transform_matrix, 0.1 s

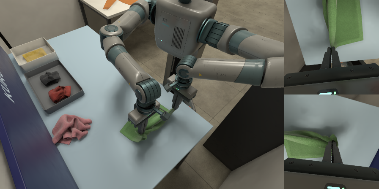R 634 210 105, 11 -2 -99, 99 -11 11, 3. L 425 253 108, 1 0 -100, -11 -99 0, 4. Base. Camera 871 417 765, -47 -40 -79, -66 76 0
right matrix: 0.111 0.988 0.108 0.634 0.994 -0.110 -0.017 0.210 -0.005 0.109 -0.994 0.105; gripper: 0.003
left matrix: 0.994 -0.113 0.005 0.425 -0.113 -0.994 -0.002 0.253 0.006 0.001 -1.000 0.108; gripper: 0.004
base: 0.000 0.000 0.000

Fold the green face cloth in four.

right matrix: 0.080 0.991 0.104 0.633 0.997 -0.079 -0.017 0.199 -0.009 0.105 -0.994 0.101; gripper: 0.000
left matrix: 0.997 -0.081 0.004 0.423 -0.081 -0.997 -0.002 0.228 0.005 0.002 -1.000 0.108; gripper: 0.001
